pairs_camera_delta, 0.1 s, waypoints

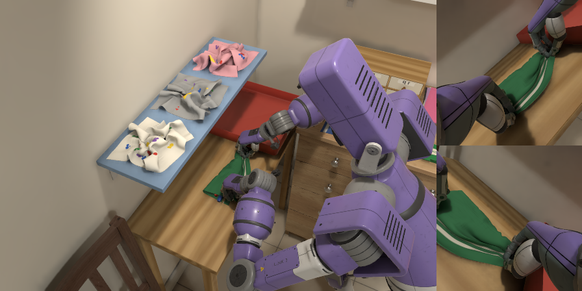R 110 38 1531, -2 67 74, -95 -23 19, 0, tips 16 45 121, 21 56 124, 4 58 123, -13 56 121. L 64 175 1408, 0 65 76, 74 51 -44, 0, tips 16 -44 121, 21 -58 124, 4 -59 123, -12 -58 122. Base. Camera 1168, -4 -68 -73

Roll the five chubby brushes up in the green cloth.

R: position x=-2 y=+0 z=+2 rotation rx=+0.2 ry=+0.3 rz=+0.7 thumb thumb_x=+1 thumb_y=+4 thumb_z=-2 index index_x=-1 index_y=-6 index_z=-2 middle middle_x=+0 middle_y=-2 middle_z=+0 ring ring_x=+0 ring_y=-1 ring_z=+0 | L: position x=-2 y=-1 z=+2 rotation rx=-0.1 ry=-0.1 rz=-0.5 thumb thumb_x=+0 thumb_y=-4 thumb_z=-1 index index_x=+0 index_y=+5 index_z=-1 middle middle_x=+0 middle_y=+2 middle_z=+0 ring ring_x=+0 ring_y=+1 ring_z=+0 | base forward=+0 left=+0 turn_left=+0.0
